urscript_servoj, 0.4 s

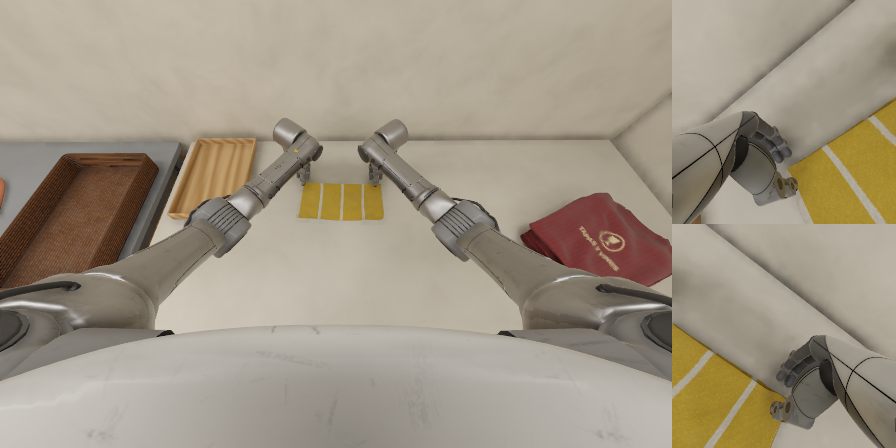R joints 42 13 -35 61 25 -75 36, 716 -144 31, -35 1 -94, 94 -2 -35, 30, tips 15 27 134, 25 74 135, 6 73 135, -11 74 131. L joints 44 10 -34 57 23 -74 34, 721 120 31, -34 1 -94, -94 2 34, 30, tips 15 -27 134, 25 -73 135, 7 -74 136, -11 -74 132. Torso joints 859. Base. Head 0 60. Camera 124 0 740, 49 0 -87, 0 -100 0
servoj([0.7342, 0.2317, -0.6133, 1.0614, 0.4336, -1.3055, 0.6361]) # right
rq_move(182) # right
set_thumb([0.015, 0.027, 0.134]) # right
set_index([0.025, 0.074, 0.135]) # right
set_middle([0.006, 0.073, 0.135]) # right
set_ring([-0.011, 0.074, 0.131]) # right
servoj([0.7631, 0.1755, -0.6002, 0.9982, 0.4080, -1.2903, 0.5900]) # left
rq_move(181) # left
set_thumb([0.015, -0.027, 0.134]) # left
set_index([0.025, -0.073, 0.135]) # left
set_middle([0.007, -0.074, 0.136]) # left
set_ring([-0.011, -0.074, 0.132]) # left
set_torso([0.859])
set_base([0.000, 0.000, 0.0000])
set_head([0.0010, 1.0522])

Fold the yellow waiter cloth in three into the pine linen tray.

servoj([0.6780, 0.2623, -0.6054, 1.2208, 0.3591, -1.3238, 0.6820]) # right
rq_move(181) # right
set_thumb([0.014, 0.028, 0.134]) # right
servoj([0.7043, 0.2063, -0.5927, 1.1643, 0.3357, -1.3134, 0.6349]) # left
set_index([0.025, -0.074, 0.136]) # left
set_head([-0.0002, 1.0519])
